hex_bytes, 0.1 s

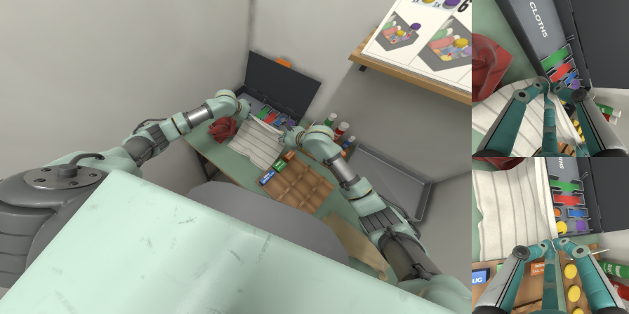R 219 593 442, -14 76 63, 96 -6 28, 0, tips 0 -6 147, 9 6 149, -6 2 149. L 59 592 586, 42 74 53, 41 -67 62, 0, tips 0 6 148, 7 -6 149, -6 -6 148. Base. Head 22 60. Camera 1526, 0 87 50, 100 0 0

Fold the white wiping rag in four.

8258097E0800800800ABB8008008008008008008008008008008307E4800800800AFC800800800800800800800800800800800800800800
